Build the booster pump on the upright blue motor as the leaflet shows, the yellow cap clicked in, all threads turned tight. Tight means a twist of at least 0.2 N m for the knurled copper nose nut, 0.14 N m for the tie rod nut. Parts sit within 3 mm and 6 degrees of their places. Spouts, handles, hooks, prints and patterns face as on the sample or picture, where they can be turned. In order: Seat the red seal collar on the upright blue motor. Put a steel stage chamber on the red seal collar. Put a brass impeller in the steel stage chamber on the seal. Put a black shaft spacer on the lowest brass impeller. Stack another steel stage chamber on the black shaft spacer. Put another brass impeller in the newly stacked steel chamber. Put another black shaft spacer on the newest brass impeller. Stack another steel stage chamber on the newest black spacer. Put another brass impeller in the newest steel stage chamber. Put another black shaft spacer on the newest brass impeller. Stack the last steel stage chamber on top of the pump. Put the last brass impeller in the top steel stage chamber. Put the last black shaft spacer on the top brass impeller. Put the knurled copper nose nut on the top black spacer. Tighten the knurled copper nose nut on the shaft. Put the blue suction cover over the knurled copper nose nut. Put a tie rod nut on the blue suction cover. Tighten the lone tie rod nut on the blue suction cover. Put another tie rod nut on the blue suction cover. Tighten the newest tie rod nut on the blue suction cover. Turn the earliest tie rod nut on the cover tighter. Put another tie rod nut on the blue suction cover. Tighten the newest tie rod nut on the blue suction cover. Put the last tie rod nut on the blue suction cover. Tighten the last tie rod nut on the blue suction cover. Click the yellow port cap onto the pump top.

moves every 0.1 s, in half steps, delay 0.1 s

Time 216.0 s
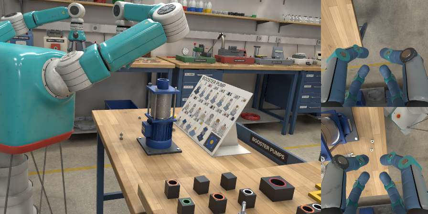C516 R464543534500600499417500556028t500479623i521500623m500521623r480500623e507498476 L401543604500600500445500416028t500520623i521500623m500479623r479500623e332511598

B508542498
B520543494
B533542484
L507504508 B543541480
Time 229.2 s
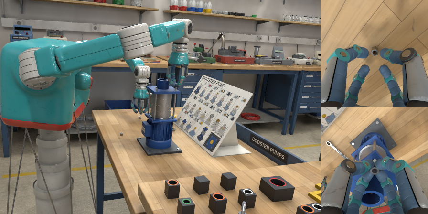C516 R519554530500600500410500457008t500490623i511500622m500511622r489500623e481513469 L481613625500600500526500404028t500520623i521500623m500479623r479500623e441533678

R498506501
R497506499
R497508499
R498506501
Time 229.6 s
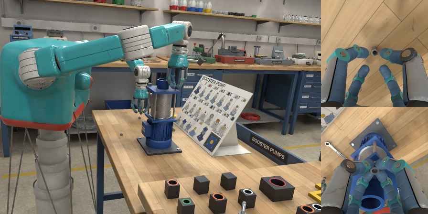C516 R519556530500600500410500457008t500490623i511500622m500511622r489500623e481514469 L481613625500600500526500404028t500520623i521500623m500479623r479500623e441533678

R498496501i484499490r516499491
hold
hold
hold
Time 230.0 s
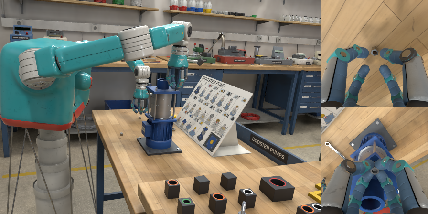C516 R519556530500600500410500457008t500490622i511500622m500512622r489500623e481514469 L481613625500600500526500404028t500520623i521500623m500479623r479500623e441533678

hold
hold
R500500500501546508500t500512493i483499490m500483490r517499490
R502500499501594517500i482499490r517499490
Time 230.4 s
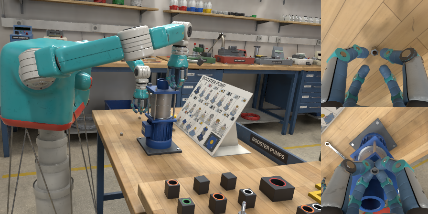C516 R519556530500600500410500457008t500490622i511500622m500511622r489500623e481514469 L481613625500600500526500404028t500520623i521500623m500479623r479500623e441533678

R501500497499610520500e499498509
R501500497497612519500i482499489m500482489r518499489
R499500498493614514500
R499500498489612509500
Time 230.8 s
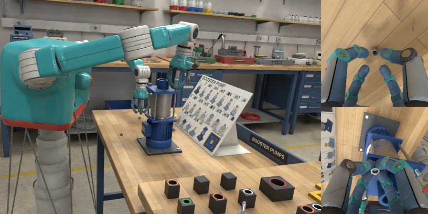C516 R519557530489599505405488530008t500490622i511500622m500512623r489500623e481514471 L481613625500600500526500404028t500520623i521500623m500479623r479500623e441533678

R499500498485610506500e494482500
R497500499485610506500
R497498499485612506500
R499498498485612506500
